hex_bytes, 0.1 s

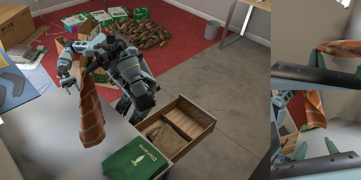R -420 1193 1281, 54 21 -81, -83 1 -55, 59. L -224 758 965, -75 31 -58, 25 95 18, 4. Base. Camera 1558, 1 68 74, 100 -2 0

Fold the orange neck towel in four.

8047FB81C80083F7F77588087D87BB800800800FFF800800800
